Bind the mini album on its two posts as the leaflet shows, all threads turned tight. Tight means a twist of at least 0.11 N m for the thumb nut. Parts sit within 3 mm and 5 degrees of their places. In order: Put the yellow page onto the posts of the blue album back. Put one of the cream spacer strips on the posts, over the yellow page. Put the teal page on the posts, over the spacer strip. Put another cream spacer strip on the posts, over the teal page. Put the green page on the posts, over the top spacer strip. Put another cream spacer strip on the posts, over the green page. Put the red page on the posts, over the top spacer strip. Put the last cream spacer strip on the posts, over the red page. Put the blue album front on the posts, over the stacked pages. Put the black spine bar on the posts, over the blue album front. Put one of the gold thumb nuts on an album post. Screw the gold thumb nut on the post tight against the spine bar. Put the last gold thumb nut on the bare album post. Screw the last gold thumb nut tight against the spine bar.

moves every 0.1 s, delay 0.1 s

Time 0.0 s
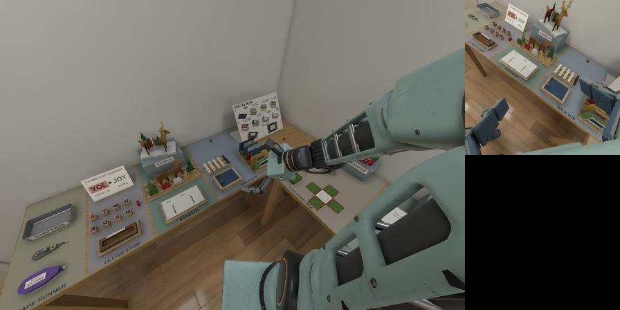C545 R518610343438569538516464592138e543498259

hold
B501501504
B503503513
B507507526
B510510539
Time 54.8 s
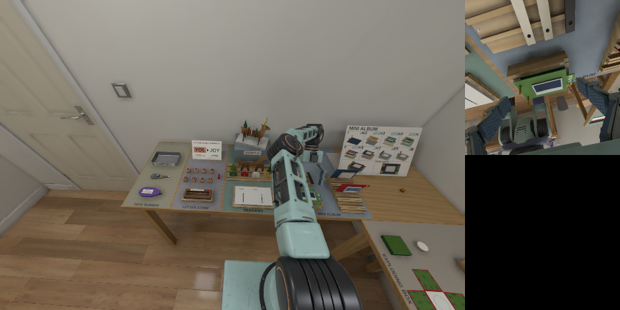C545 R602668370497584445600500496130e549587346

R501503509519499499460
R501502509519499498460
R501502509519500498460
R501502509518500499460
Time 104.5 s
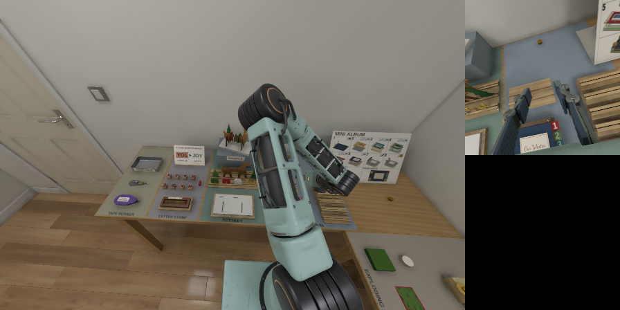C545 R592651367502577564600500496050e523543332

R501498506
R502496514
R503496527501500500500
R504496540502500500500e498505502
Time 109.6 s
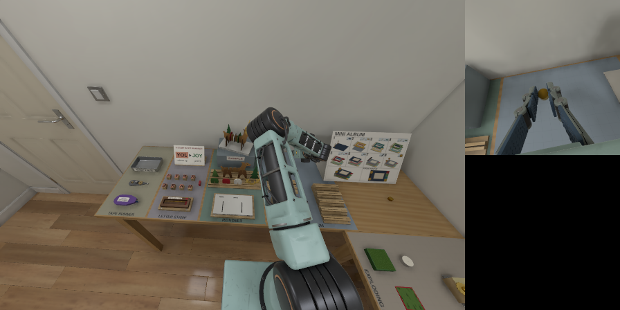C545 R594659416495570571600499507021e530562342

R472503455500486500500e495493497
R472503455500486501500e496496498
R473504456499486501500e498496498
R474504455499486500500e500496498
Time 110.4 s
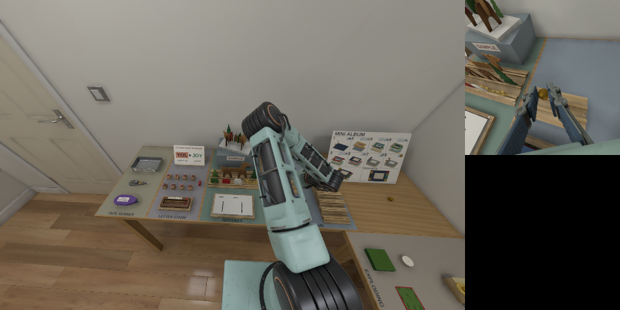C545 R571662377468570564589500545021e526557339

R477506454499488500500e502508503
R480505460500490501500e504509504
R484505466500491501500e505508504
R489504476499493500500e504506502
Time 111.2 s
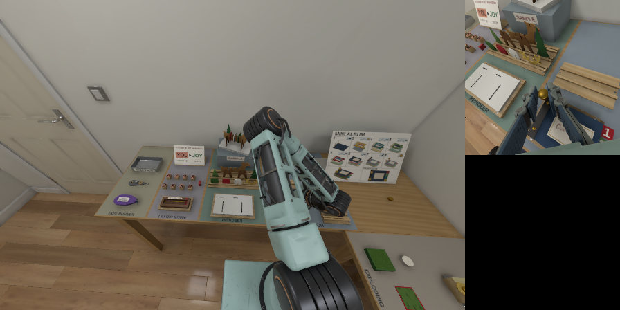C545 R560664353456571556578500562021e527561341

hold
hold
R502501498
R503502497
R504503496
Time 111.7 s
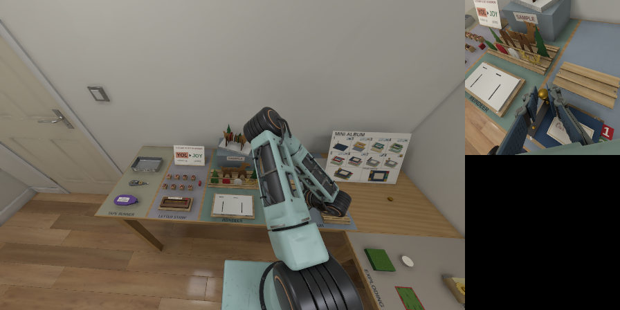C545 R560665352456571555578500562021e527561341

R504503497
R504502497
R503501497
R502502498
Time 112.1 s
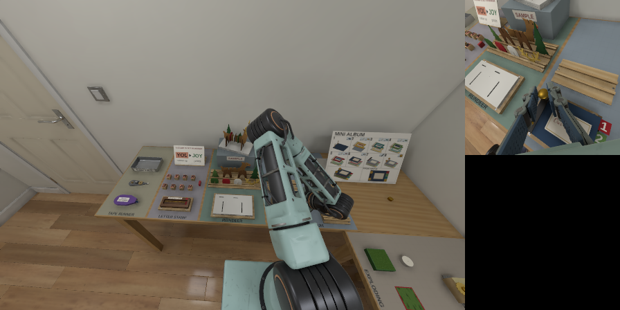C545 R562666351456571555578500562021e530563342

R501504500
R500505500
R500505500
R500504500
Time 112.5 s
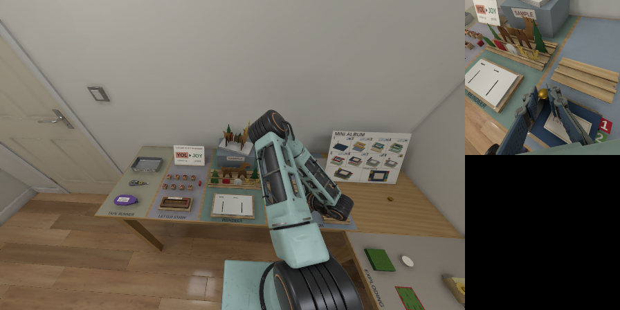C545 R562668350456571555579500562021e531564342

R500503500
R500502500
hold
R500501500
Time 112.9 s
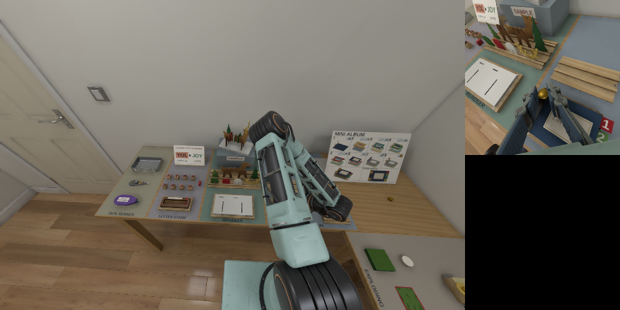C545 R562669350456571555579500562021e531565343

R500502500
R500503500
R500500500
hold
hold
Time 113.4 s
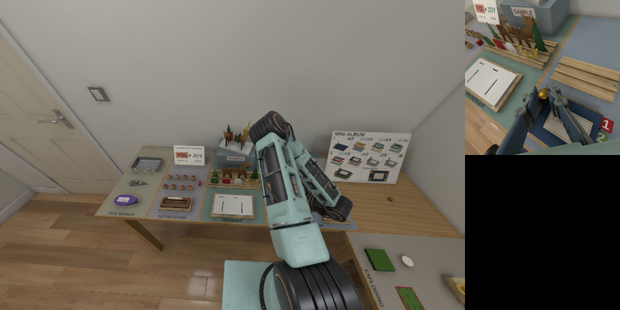C545 R562669350456571556579500562021e532565343

hold
hold
hold
R500500500500500500517
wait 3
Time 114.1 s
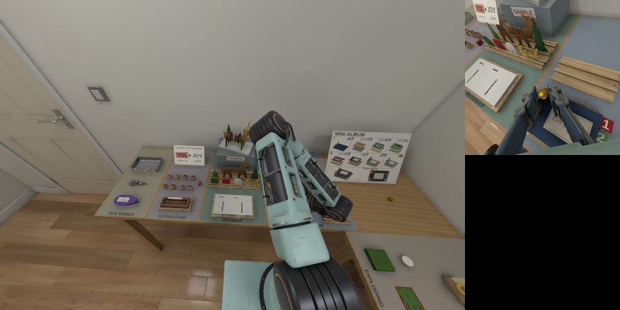C545 R562669350456571556579500562029e531565343

hold
hold
R500498500
R500492500
R499488500502495495500
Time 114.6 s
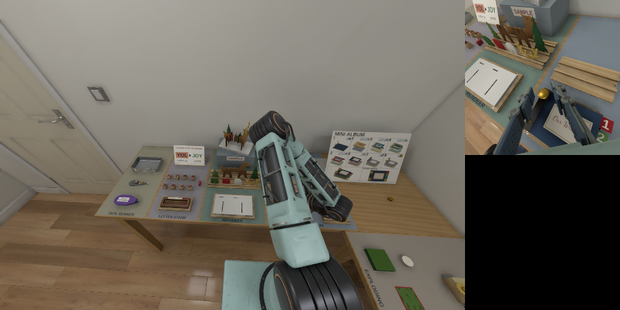C545 R562668350456571555579500562038e531565343

R499486500505485486500
R500489500508474477500e469500495
R500494501511464470500e461510495
R499499501513458467500e460516494
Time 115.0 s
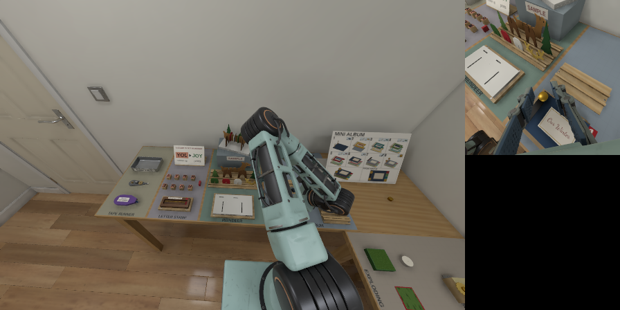C545 R562663350459575552561481577038e523562340

R499501501512456468500
R499501501511455469500e463521492
R499501501510453470500
R499501501508451471500e467526489
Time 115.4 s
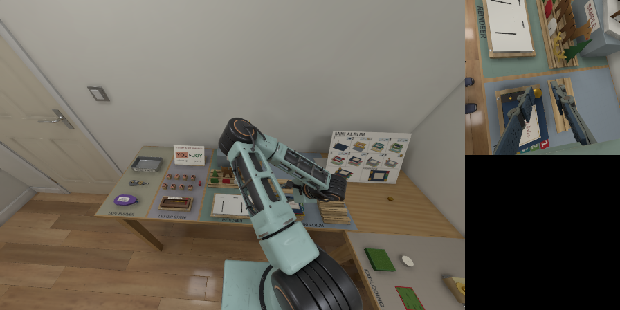C545 R562663351467585541486452587038e506570337

R500501501507450473500e468529488
R499501501506450475500
R499501500505448477500e477528488
R500501500503447478500
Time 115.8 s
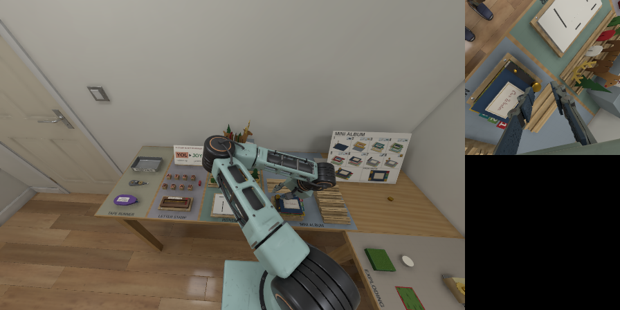C545 R562663351476592530416465542038e493580331

R500501501502447480500e483528488
R499500500500446482500
R499501500499446484500e488507490
R500501500498445486500
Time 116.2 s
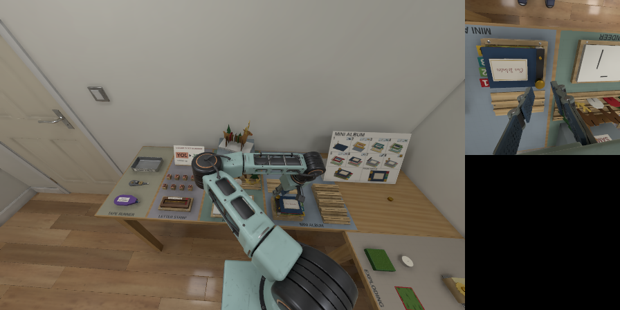C545 R562663351486598517407493463038e485593326

R500500501496444488500e492513492
R500501501495448489500
R499501500495456492500e494517492
R500500500496469495500
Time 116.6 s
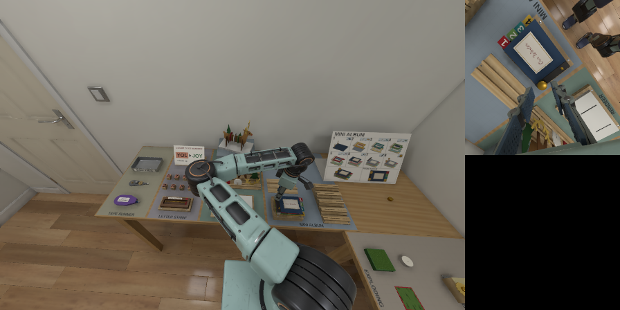C545 R561664352496600504463503407038e481597322

R500500500498486498500
hold
hold
hold
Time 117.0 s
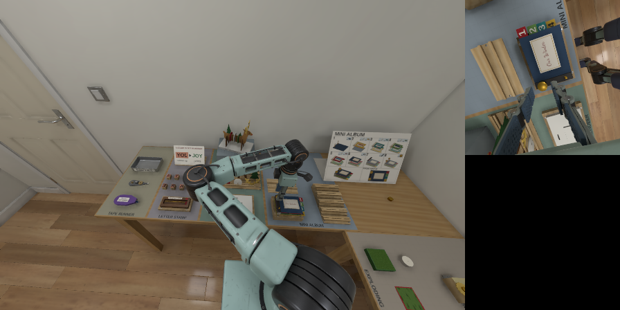C545 R561663352500600500490500400038e479600321

R501506500500500500496
R501511500
R501512500
R501511500500500500479
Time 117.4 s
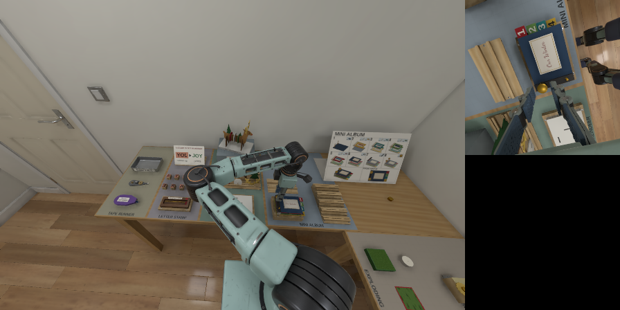C545 R562666351500600500490500400034e480601321

R500507500
hold
hold
R500501500500504500500e501503500
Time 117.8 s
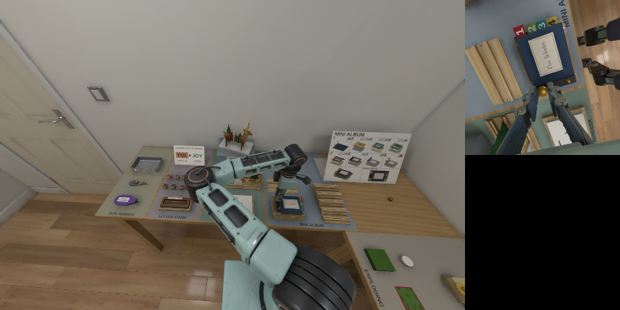C545 R562669352500600500490500400021e480602321

R500501500500524500500e500499500
R500501500500545500500e500494501
R500501500500554500500e499491501
R500501500500556500500e500493501
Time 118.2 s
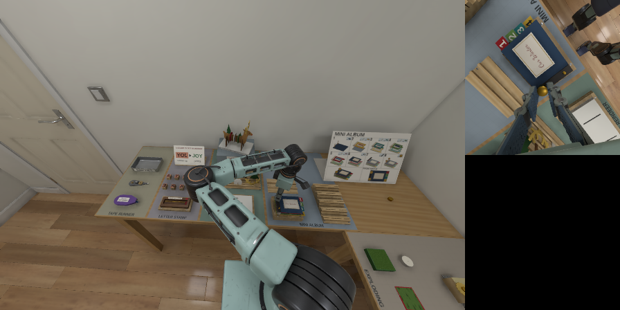C545 R562669352500600500447500415021e480601321

R500501500500556501500
R500501500500556501500e500490502
R500501500500557500500e501494501
R500501500500557500500e501494501
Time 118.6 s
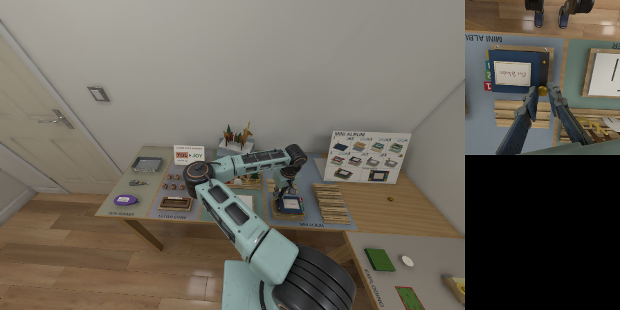C545 R562669352500600500404500472021e480597321

R500501500500556501500e500494501
R500501500500556501500
R500501500500556500500e501492501
R500501500500555500500e502498501
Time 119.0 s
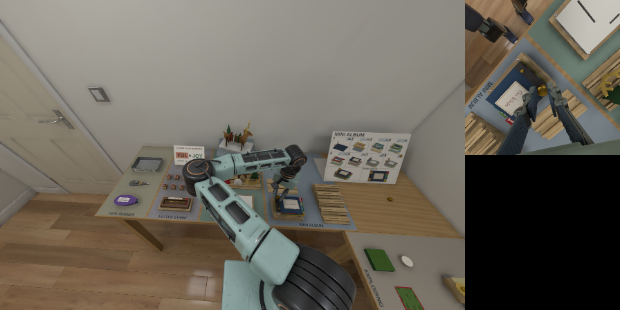C545 R562669351500600500422500563021e480594321

R500501500500556501500
R500501500500557501500e500493501
R500501500500557500500e502496501
R500501500500557500500e500497500
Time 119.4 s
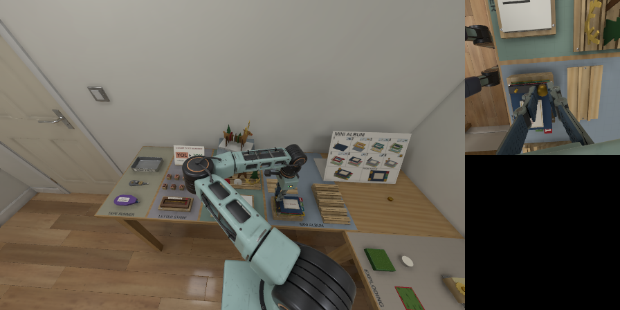C545 R562669352500600500496500600021e480591322

R500501500500556500500e502497501
R500501500500556500500e502496501
R500501500500556500500e502497501
R500501500500556501500
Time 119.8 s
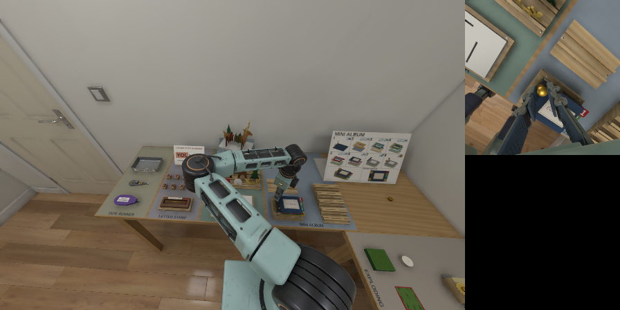C545 R562669352500600500572500569021e480589322

R500501500500556501500e500497501
R500501500500556500500
R500501500499556500500e501498501
R500501500500552501500
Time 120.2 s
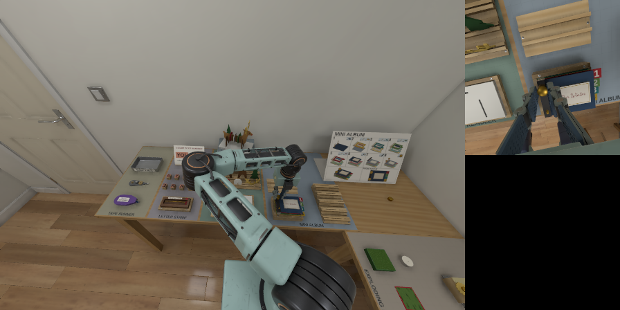C545 R562669352500600500600500491021e480587322

R500501500500532500500e500499500
R500501500500512500500
hold
hold
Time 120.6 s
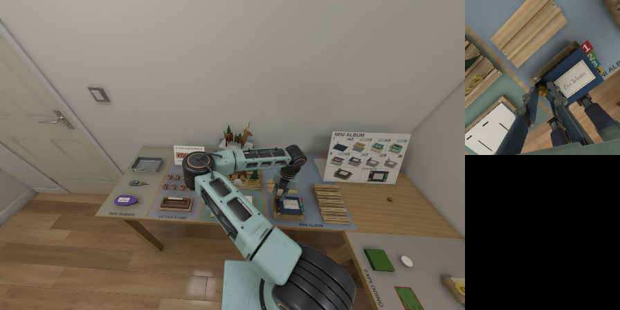C545 R562670352500600500588500453021e480587322

R500500500500500500500
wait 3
R500501500500498500513
R500501500500492500500
R500501500500473500500e499504500
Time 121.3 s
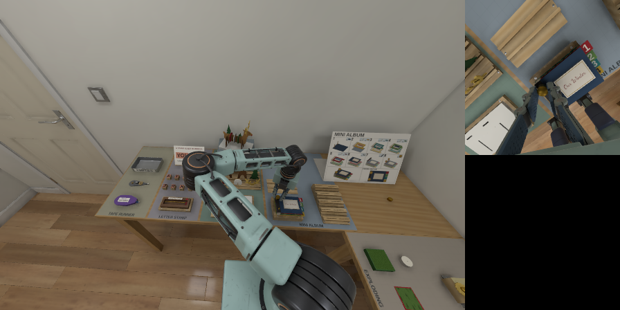C545 R562670351500600500588500453021e480587322

R500500500500454500500
R500500500500446500500e500503501
R500500500500444500500e498506499
R500500500500444500500e498506499
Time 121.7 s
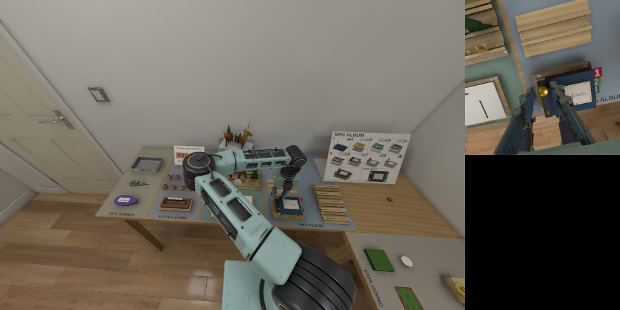C545 R562670351500600500599500511034e480588322

R500500500500443500500
R500500500500444500500e501506500
R500500500500444500500e499509499
R500500500500443500500e499508499
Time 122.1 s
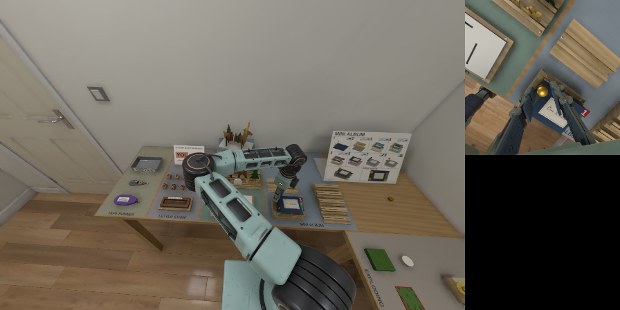C545 R562669351500600500558500582034e480590322

R500500500501444500500e499506499
R500500500501444500500e500508499
R500500500500443500500
R500500500500443500500e501507500
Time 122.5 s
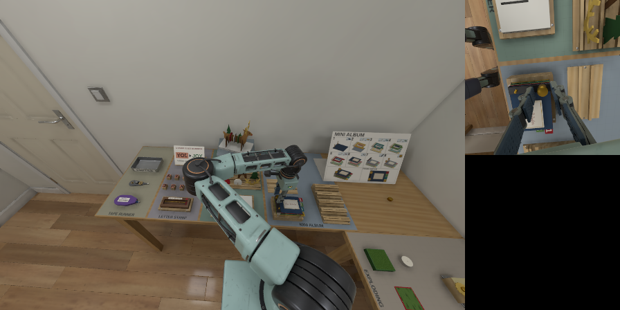C545 R562670351500600500487500599034e480593322

R500500500500443500500
R500500500500444500500e499507499
R500500500500444500500e500510499
R500501500500444500500e499512498
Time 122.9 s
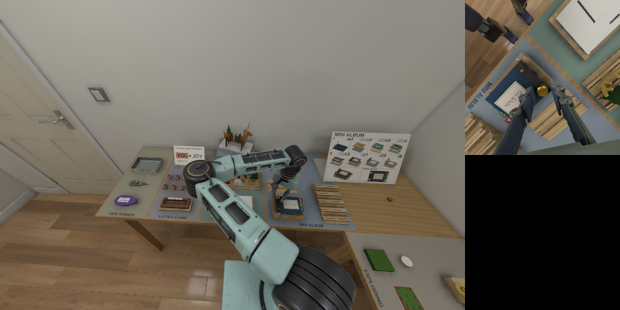C545 R562670351500600500411500545034e480596321

R500500500500443500500
R500500500500444500500e500508499
R500500500501444500500e500511498
R500500500501443500500e500511498
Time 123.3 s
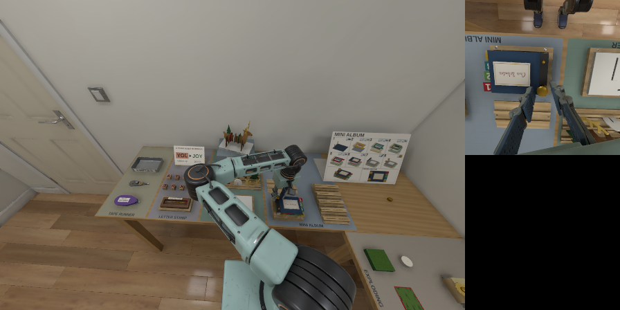C545 R562670351500600500407500463034e480600321

R500500500500444500500e499498500
R500500500500444499500
R500500500500447500479
R500500500500467500500
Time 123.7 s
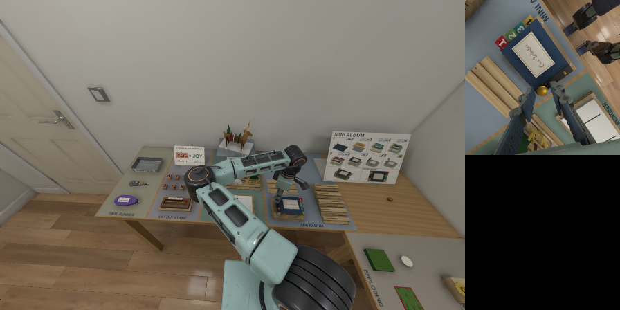C545 R562670351500600500457500410034e480601321

hold
R500500500
hold
hold
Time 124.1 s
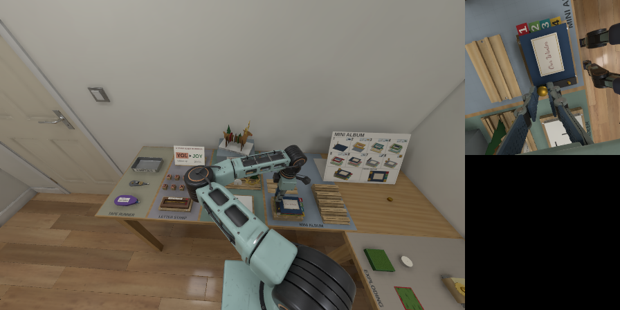C545 R562670351500600500496500400021e480601321

R500500500500504500500
R500500500500524500490
R500500500500545500500e500493501
R500500500500554500500e501495501
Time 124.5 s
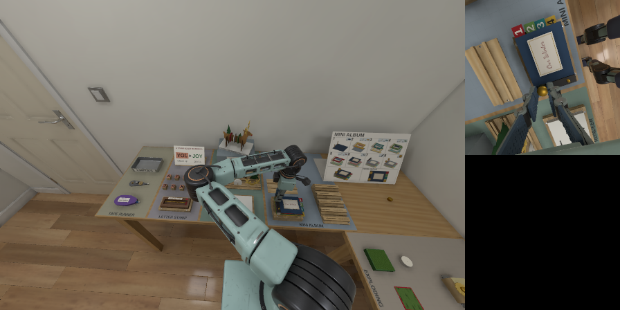C545 R562670351500600500480500402020e480599321

R500500500500556500500
R500500500500558500500e500491501
R500500500500557500500e501494501
R500500500500557500500e501494501
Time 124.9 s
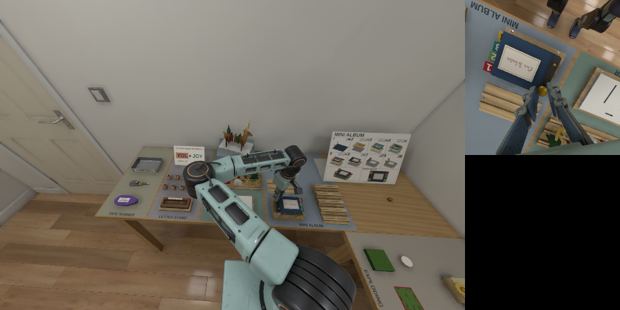C545 R562670352500600500414500450020e479596321

R500500500500557500500e501493501
R500500500500557501500e501491502
R500500500500557501500e502494502
R500500500500557501500
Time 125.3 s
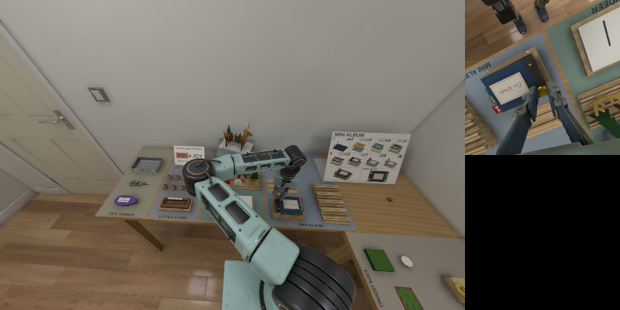C545 R562670352500600500405500532020e480593322

R500500500500558500500e501492501
R500500500500558500500e501494501
R500500500500557501500e500495501
R500500500500557501500e501496501
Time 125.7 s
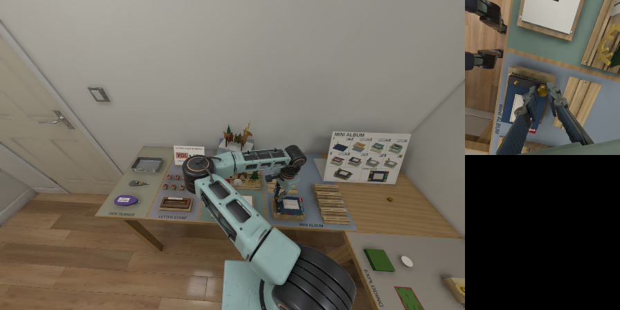C545 R562669352500600500463500593020e480589322

R500500500500557500500
R500501500500557500500e500495501
R500500500500557500500e500499500
R500500500500557500500
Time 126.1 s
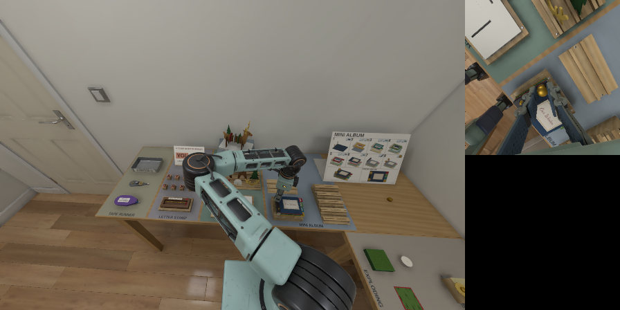C545 R562670352500600500546500589020e480588322

R500500500500557500500e500495500
R500500500500557501500e501498501
R500500500500557501500
R500501500500557501500e501497501
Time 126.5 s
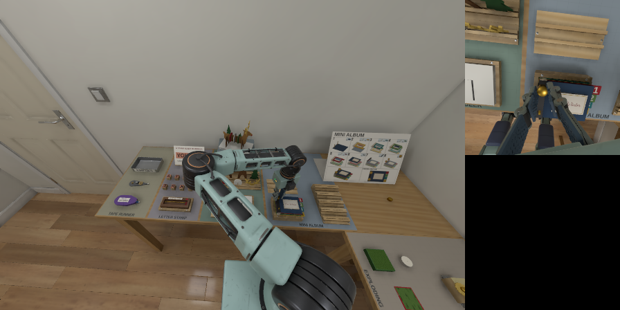C545 R562670351500600500598500522020e480586322

R500501500500553500500
R500500500500533500500
R500500500500512500500
hold
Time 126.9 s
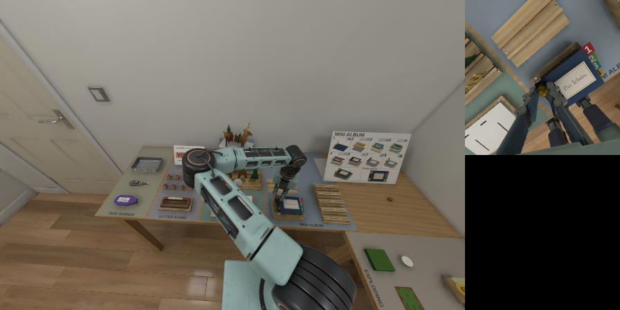C545 R562670351500600500589500454020e480584322

hold
R500500500500498500514
R500500500500492500500e500505500
R500500500500474500500
